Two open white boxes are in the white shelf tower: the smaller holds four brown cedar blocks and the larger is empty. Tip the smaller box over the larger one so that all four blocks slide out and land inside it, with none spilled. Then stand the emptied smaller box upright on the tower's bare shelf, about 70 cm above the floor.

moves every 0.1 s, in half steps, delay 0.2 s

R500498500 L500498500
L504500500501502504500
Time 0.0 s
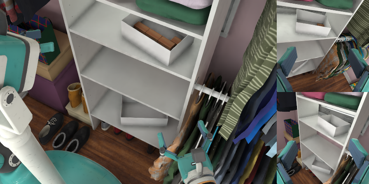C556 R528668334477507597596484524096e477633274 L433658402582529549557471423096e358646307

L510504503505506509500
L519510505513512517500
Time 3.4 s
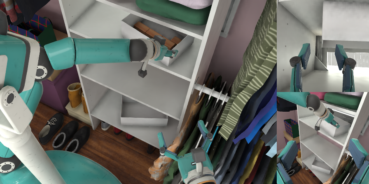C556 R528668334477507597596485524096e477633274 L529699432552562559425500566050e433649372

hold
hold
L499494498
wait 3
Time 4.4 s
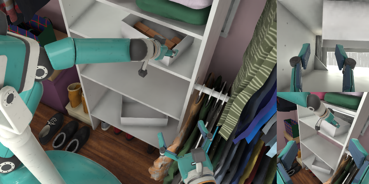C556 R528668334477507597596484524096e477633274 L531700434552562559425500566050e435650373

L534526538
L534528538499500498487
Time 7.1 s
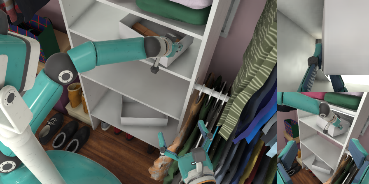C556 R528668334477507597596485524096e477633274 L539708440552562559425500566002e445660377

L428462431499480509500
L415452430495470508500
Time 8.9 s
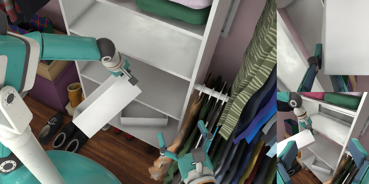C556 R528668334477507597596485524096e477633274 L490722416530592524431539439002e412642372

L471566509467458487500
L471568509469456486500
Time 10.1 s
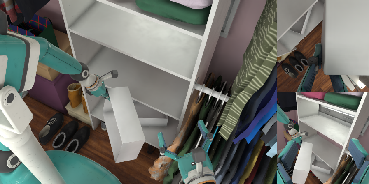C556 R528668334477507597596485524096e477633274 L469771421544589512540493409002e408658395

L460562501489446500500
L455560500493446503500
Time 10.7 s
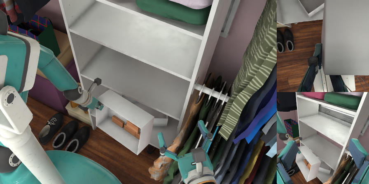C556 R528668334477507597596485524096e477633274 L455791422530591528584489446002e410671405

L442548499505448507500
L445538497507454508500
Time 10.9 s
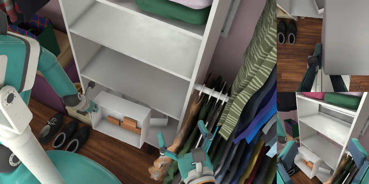C556 R528668334477507597596485524096e477633274 L447798422518591536595493469002e412676407

L451528495507464508500
L466516496506476504500
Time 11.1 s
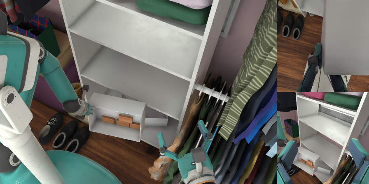C556 R528668334477507597596485524096e477633274 L442802422511591540598496482002e414681409

L480508499505484502500
L491502499
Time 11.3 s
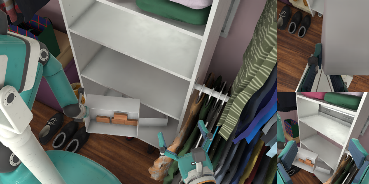C556 R528668334477507597596485524096e477633274 L437804421503590543600500494002e415684411

hold
hold
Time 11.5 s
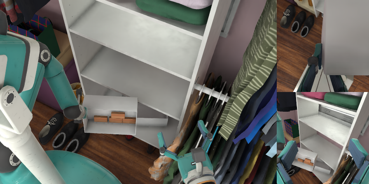C556 R528668334477507597596485524096e477633274 L437805421501590544600501496002e416685411

L500496500500500496500
hold
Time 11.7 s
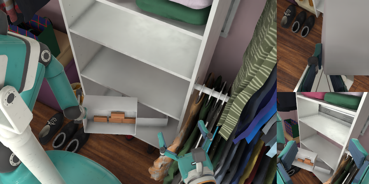C556 R528668334477507597596485524096e477633274 L437805421501590544600501495002e416685411

hold
hold
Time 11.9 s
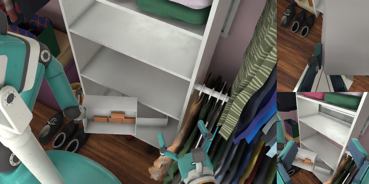C556 R528668334477507597596485524096e477633274 L437805421502590544600500496002e415685411

R499502498 L502500499499500496500
R499510498e500512500 L502508499e497510499
R499520498e500526500 L500518500501500497500e497522499
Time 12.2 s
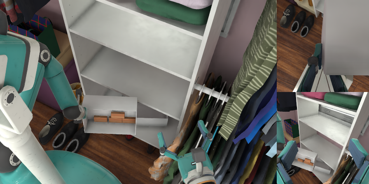C556 R528668334477507597596485524096e477633274 L437805421502590543600499496002e415685411

R500530500e497536499 L500528500e499532498
R500536500e500540500 L500536500e500538500
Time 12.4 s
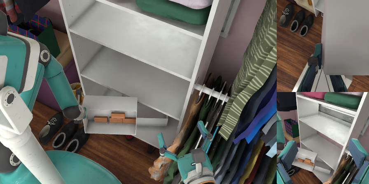C556 R528670334477507597596485524096e477635274 L437807421503590543600499496002e415688411

R499544498e503542501 L500544500e499548503
R499550498e505542502 L500548500e500552504
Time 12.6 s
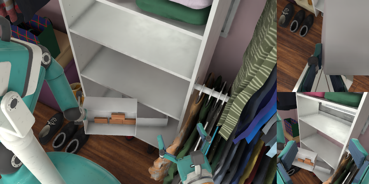C556 R528675334477507597596485524096e477639274 L437812421502590544600499496002e415692411

R500548500e504542500 L500546500e499548503
R500542500e502542499 L499540498e498542501
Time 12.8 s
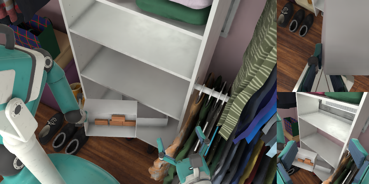C556 R528681334477507597596484524096e477644274 L437818422502590544600499496002e415698411

R499540498e500542500 L499536498e498540501
R499540498e500542500 L500538500e498540501
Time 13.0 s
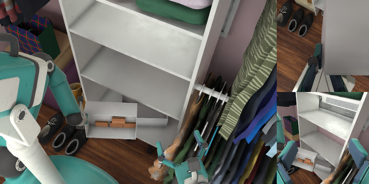C556 R528685334477507597596484524096e478649274 L437822422502590544600499496002e415703412

R499540498e500542500 L500540500e500542500
R500538500e500542500 L500536500e500540500
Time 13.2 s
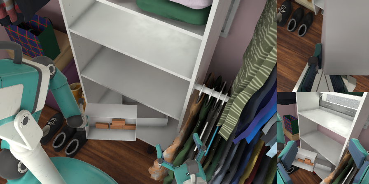C556 R528691334477507597596484524096e478653274 L437827422502590544600499496002e415707412

R499540498e500542500 L499536498e500540500
R499538498e500542500 L500536500e499538498
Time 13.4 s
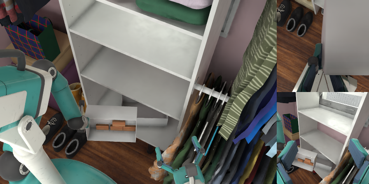C556 R528694334477507597596485524096e478658274 L437831422502590544600500496002e415712412

R499538498e500542500 L500538500e498542501
R500536500e500542500 L500536500e500538500
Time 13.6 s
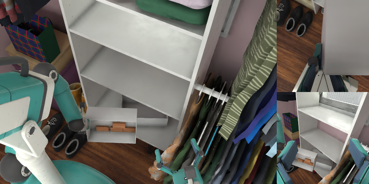C556 R528699334477507597596485524096e478662274 L437835421502590544600499496002e415716412

R500538500e500542500 L499538498e500540500
R499540498e500542500 L502538499e500542500
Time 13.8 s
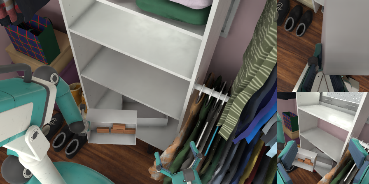C556 R528703334477507597596485524096e478667274 L437840422502590544600499496002e415721412

R499540498e500542500 L500538500e500540500
R499538498e500542500 L500536500e497540499
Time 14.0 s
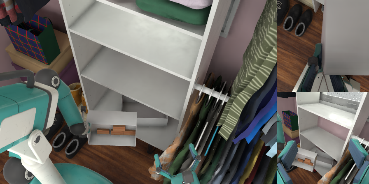C556 R528709334477507597596485524096e478671274 L437845421502590544600499496002e415726412

R500540500e500542500 L500538500e498540501
R500540500e500542500 L500538500e500542500
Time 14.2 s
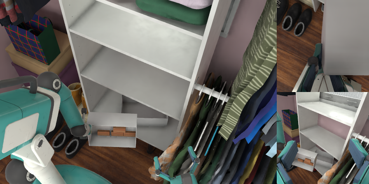C556 R528713334477507597596485524096e478676274 L437850421502590544600499496002e415730412

R500540500e500542500 L500538500e500542500
R499540498e500542500 L500538500e498540501
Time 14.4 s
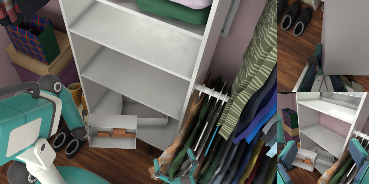C556 R528718334477507597596485524096e478680274 L437855422502590544600499496002e415735412

R497538499e498542501 L500536500e497540499
R499532498e496542500 L500532500e497534499
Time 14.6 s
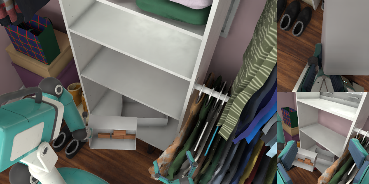C556 R528722334477507597596484524096e478685274 L437859422502590544600499496002e415739412

R499524498e493540498 L499522498e498526494
R499514498e496526500 L500512500e499516496
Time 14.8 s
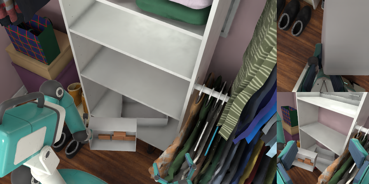C556 R528725334477507597596485524096e477689274 L437862422502590544600499496002e415743411

hold
R500500500
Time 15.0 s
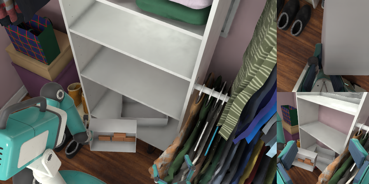C556 R528728334477507597596485524096e476693274 L437865421502590544600500496002e415745411

hold
hold
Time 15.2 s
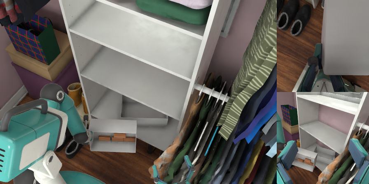C556 R528728334477507597596484524096e477693274 L437865422502590544600499496002e415745411

hold
L505498507
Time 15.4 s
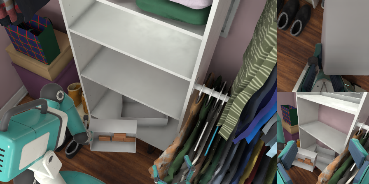C556 R528728334477507597596485524096e477693274 L437865422503590544600499495002e415745411

L511498517503500497500
L522498534
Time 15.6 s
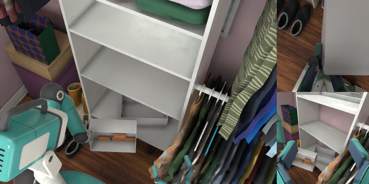C556 R528728334477507597596485524096e477693274 L437865422503590544600499496002e415745411

L532498550506500498500
L542498570507500497500
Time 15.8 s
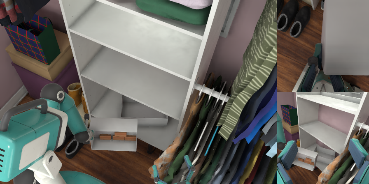C556 R528728334477507597596485524096e477693274 L440865427503589545600499496002e415745411

L549496582509500496500
L553488587509498496500
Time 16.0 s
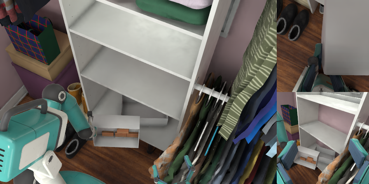C556 R528728334477507597596485524096e477693274 L445866435503588547600499496002e418746411

L553482587511498496500
L554482589511500496500
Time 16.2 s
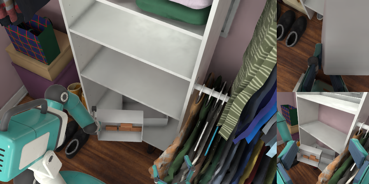C556 R528728334477507597596485524096e477693274 L450865444502587550600500496002e420748411

L554488589511500496500
L556494590511500496500
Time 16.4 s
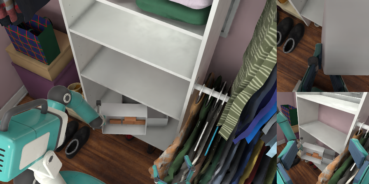C556 R528728334477507597596485524096e477693274 L455864451502585552600499496002e422750411

L556500590513500495500
L555502588516500496500
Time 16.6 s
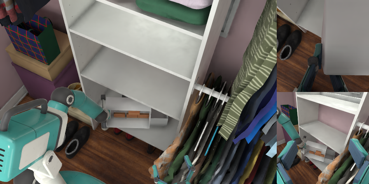C556 R528728334477507597596485524096e477693274 L461864461503584555600499497002e425754411

L554502584518500495500
L552500580522502496500
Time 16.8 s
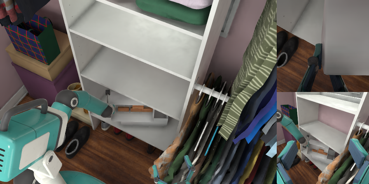C556 R528728334477507597596485524096e477693274 L466864471503581559600499497002e429760411

L552500574526502496500
L550502558528500496500
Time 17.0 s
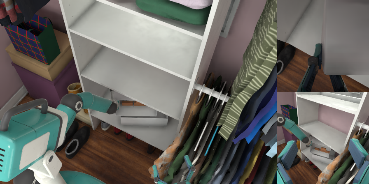C556 R528728334477507597596485524096e477693274 L472865479503577564600498497002e433767410

L542504537529500497500
L526506511532500499500
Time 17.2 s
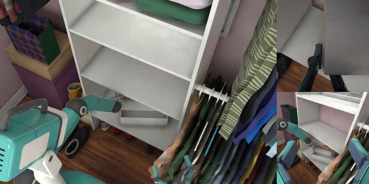C556 R528728334477507597596485524096e477693274 L477866486504570571600498497002e437775409

L510508492532500499500
L502506482531502497500
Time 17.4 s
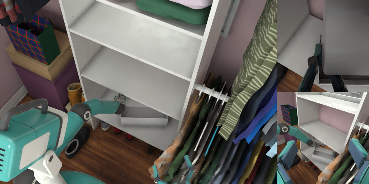C556 R528728334477507597596485524096e477693274 L480867488503562578600499497002e439781407

L501500480531502497500
L501502480531500497500
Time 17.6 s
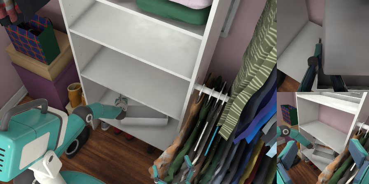C556 R528728334477507597596485524096e477693274 L481868486504553585600499496002e440784407

L503504480529500497500
L505506481529500497500
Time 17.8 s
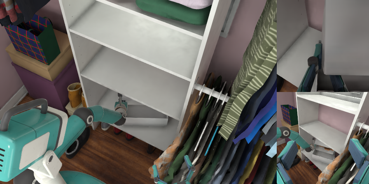C556 R528728334477507597596485524096e477693274 L481868483504540591600498496002e441787406

L506508483529502497500
L505508485525500499500
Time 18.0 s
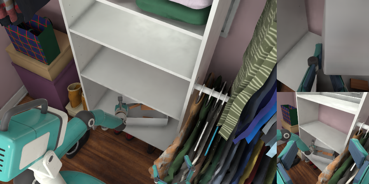C556 R528728334477507597596485524096e477693274 L481869482505533594600498496002e442792404

L502506489521500498500
L501502491515500499500
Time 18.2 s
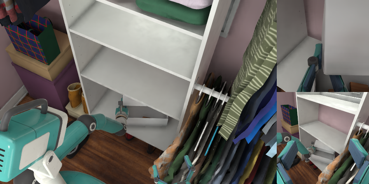C556 R528728334477507597596485524096e477693274 L482870480505524597600498495002e443798402

L500502494508500499500
L499498498
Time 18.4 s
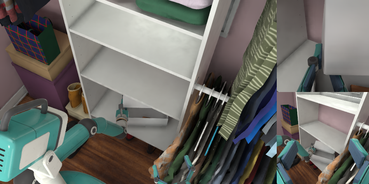C556 R528728334477507597596485524096e477693274 L482871479505518598600498495002e443802400

hold
L499496498500500500500
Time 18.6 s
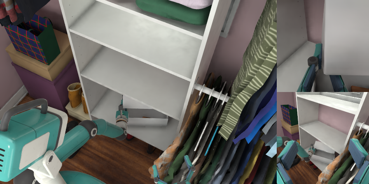C556 R528728334477507597596485524096e477693274 L482871479505517598600499495002e443803399

hold
hold
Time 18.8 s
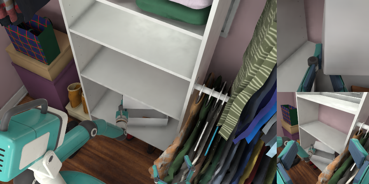C556 R528728334477507597596485524096e477693274 L482871479505517598600499495002e443803400

L497492499
L497488497497500499500
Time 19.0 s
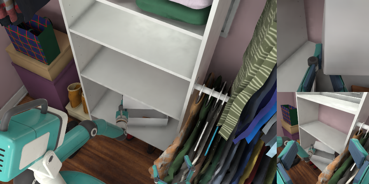C556 R528728334477507597596485524096e477693274 L482871479505517598600499495002e443803400

L493480492493500498500
L487472484489500500500
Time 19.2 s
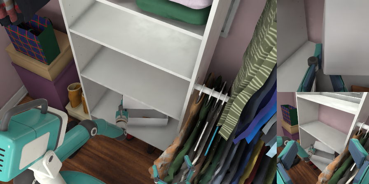C556 R528728334477507597596485524096e477693274 L482870479505518598600499495002e443801400

L475466469485500499500
L468464457481500501500
